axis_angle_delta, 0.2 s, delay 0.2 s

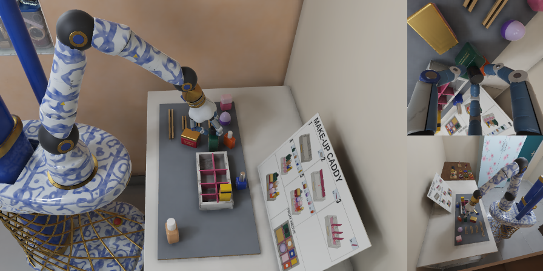R 483 222 103, 34 13 -93, 87 34 37, 36, tips 0 -26 146, 23 13 146, -22 13 147. Base. Camera 592 -624 1049, -11 65 -76, 98 18 2

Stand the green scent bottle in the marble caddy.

position: 0.0 0.0 0.0; gripper: 2.6; thumb: 0.0 0.5 0.0; index: -0.4 -0.2 0.0; middle: 0.5 -0.3 -0.1
base: 0.0 0.0 0.0
